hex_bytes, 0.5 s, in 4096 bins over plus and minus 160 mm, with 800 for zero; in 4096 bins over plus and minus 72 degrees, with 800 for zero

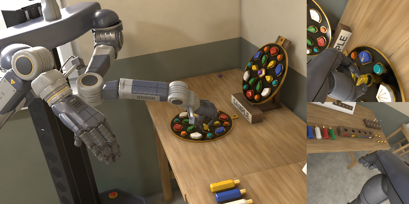R -187 439 632, 0 100 0, 85 0 -53, 96, tips 15 -12 123, 21 106 124, 4 106 125, -13 107 122, -28 104 102. L 122 718 1116, -7 92 38, -98 0 -18, 6, tips 17 -32 124, 15 -62 126, 6 -45 63, -10 -43 56, -22 -42 51. Base. Camera 752, -6 47 88, 99 12 0

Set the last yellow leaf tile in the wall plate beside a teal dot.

8008008008008008000008008008008008008008008008008008008008008008008257F38788357FD882FFF7E980580080080080080180180D80280480F800800800800800800
